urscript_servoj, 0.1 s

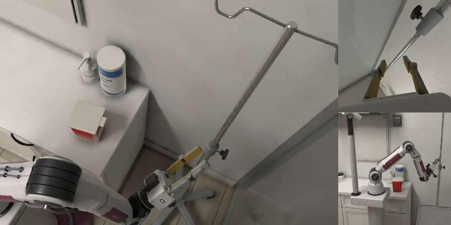R joints 74 45 115 -38 -103 -28, 356 -563 417, 75 -44 49, 66 47 -59, 58. Camera 22 -523 1338, 42 10 -90, 42 -90 10
servoj([1.2897, 0.7778, 2.0015, -0.6661, -1.8024, -0.4897])
rq_move(152)

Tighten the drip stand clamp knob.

servoj([1.3329, 0.9930, 1.8223, -0.7793, -1.8912, -0.6902])
